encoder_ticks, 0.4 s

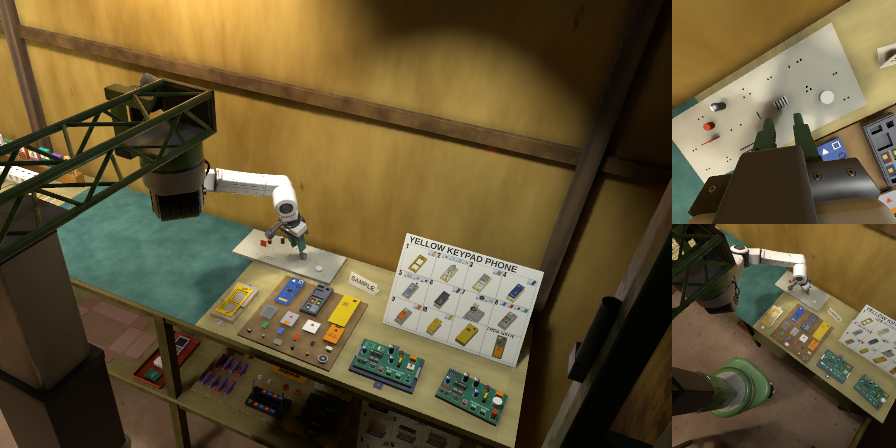R joints -46 68 103 93 -56 -65 -39, 833 -65 940, 29 -9 -95, -27 -96 0, 28. Torso joints 591. Base. Camera -507 -770 2084, 76 32 -57, 43 -90 7
1522,2816,3218,3101,1416,1309,1606,28,591,0,0,2048

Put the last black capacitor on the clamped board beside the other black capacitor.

1480,2811,3184,2995,1427,1345,1597,28,591,0,0,2048
